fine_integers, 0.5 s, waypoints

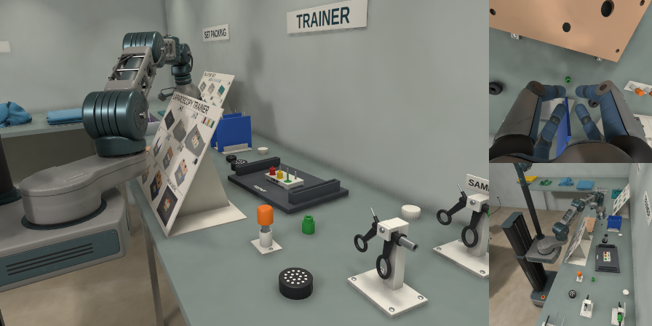R 536 539 115, 14 12 -98, 55 81 18, 32, tips 0 -25 158, 26 0 157, 0 26 158, -25 0 158. Base. Camera 68 -776 390, 44 84 -30, 88 -48 -5
53642,53905,11469,8998,28953,2420,3167,0,-2512,15786,2565,0,15732,0,2554,15757,-2534,0,15774,0,0,0

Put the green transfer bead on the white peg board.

54548,54383,1981,9092,29379,982,3179,0,-2518,15784,2504,0,15728,0,2579,15753,-2545,0,15770,1,0,1
